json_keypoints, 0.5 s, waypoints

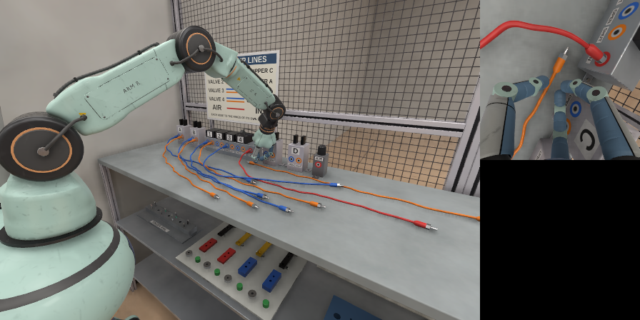R 660 -51 40, 25 37 -89, 96 -1 26, 14, tips 0 -26 146, 9 5 146, -8 5 147. Base. Camera -121 -554 366, 74 58 -34, 61 -79 -2
{"arm": {"points": [630.1, -95.3, 147.7, 643.2, -50.4, 35.9, 676.5, -50.7, 45.0], "thumb": [0.0, -26.3, 146.3], "index": [8.6, 4.6, 146.3], "middle": [-8.4, 4.8, 147.0]}, "base": [0.0, 0.0, 0.000]}

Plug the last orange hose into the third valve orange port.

{"arm": {"points": [633.4, -88.8, 124.0, 647.5, -46.8, 11.1, 680.9, -47.0, 20.6], "thumb": [0.0, -27.7, 147.5], "index": [8.8, 4.6, 146.3], "middle": [-8.5, 4.9, 147.0]}, "base": [0.0, 0.1, 0.000]}
